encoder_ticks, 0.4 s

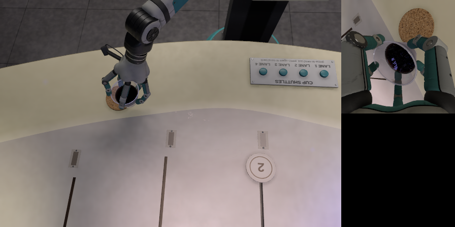R joints 41 51 47 0 52 -144, 684 -550 97, 37 -33 -87, -14 91 -40, 81, tips 0 -54 146, 40 -13 147, 28 37 146, -26 36 147, -52 -17 146. Torso joints 627. Camera 1001 -330 829, -33 -9 -94, -8 99 -7
2520,2630,2583,2050,2640,406,81,0,-54,146,40,-13,147,28,37,146,-26,36,147,-52,-17,146,627

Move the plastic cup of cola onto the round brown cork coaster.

2560,2696,2483,2045,2673,409,65,0,-50,146,36,-12,146,24,33,145,-23,32,146,-48,-17,146,627
